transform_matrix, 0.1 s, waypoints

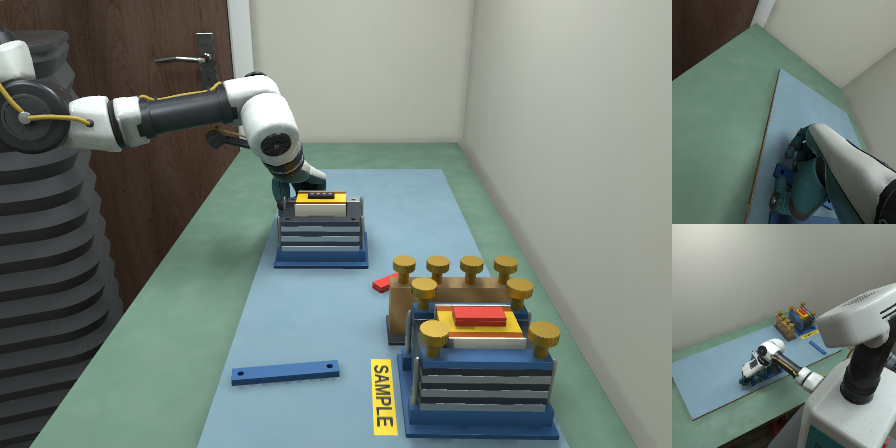R 482 -218 12, 0 0 -100, 58 81 0, 16, tips 16 25 107, 17 68 108, 6 44 74, -10 40 66, -22 39 60. Base. Camera 286 -1059 398, 28 87 -41, 95 -32 -1
matrix: -0.811 0.585 -0.002 0.482 0.585 0.811 -0.001 -0.218 0.001 -0.002 -1.000 0.012; gripper: 0.016; thumb: 0.016 0.025 0.107; index: 0.017 0.068 0.108; middle: 0.006 0.044 0.074; ring: -0.010 0.040 0.066; little: -0.022 0.039 0.060
base: 0.000 0.000 0.000

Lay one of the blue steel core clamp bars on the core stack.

matrix: -0.801 0.599 -0.003 0.483 0.599 0.801 0.000 -0.215 0.002 -0.002 -1.000 0.012; thumb: 0.018 0.026 0.106; middle: 0.006 0.043 0.075; little: -0.021 0.039 0.060
base: 0.000 0.001 -0.001
